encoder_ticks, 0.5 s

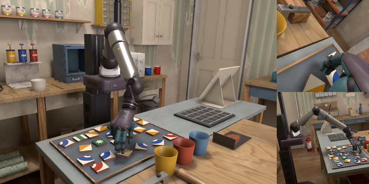R joints 32 61 10 67 -60 35 82, 649 -352 907, 1 -1 -100, 42 -91 1, 64, tips 15 7 124, 24 86 125, 6 87 125, -10 40 66, -21 39 60. Torso joints 738. Base. Camera 1239 -850 1311, -71 66 -24, 68 73 3
2407,2740,2166,2811,1360,2445,2987,64,15,7,124,24,86,125,6,87,125,-10,40,66,-21,39,60,738,0,0,2048

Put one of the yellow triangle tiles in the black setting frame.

2401,2757,2155,2806,1352,2433,3003,64,15,7,124,24,87,125,6,87,125,-10,40,66,-21,39,60,738,0,0,2048
